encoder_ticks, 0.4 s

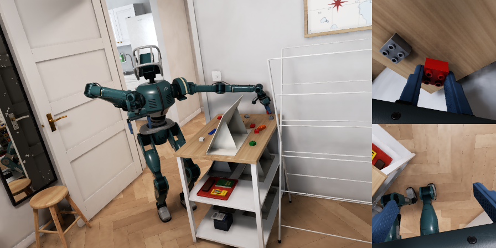R joints -36 132 42 111 -60 77 -135, 409 -255 997, 0 0 -100, 0 -100 0, 110. L joints 39 74 -31 40 67 -70 -151, 367 791 806, 13 29 -95, -92 38 -1, 30. Torso joints 319. Base. Camera 1990 -620 1531, -87 37 -33, 44 88 -17
1643,3548,2528,3316,1371,2926,513,110,2489,2887,1695,2504,2807,1256,334,30,319,0,0,2048

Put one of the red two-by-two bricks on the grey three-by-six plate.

1643,3548,2528,3316,1371,2926,513,110,2358,3053,1711,2802,2914,1169,658,0,319,0,0,2048
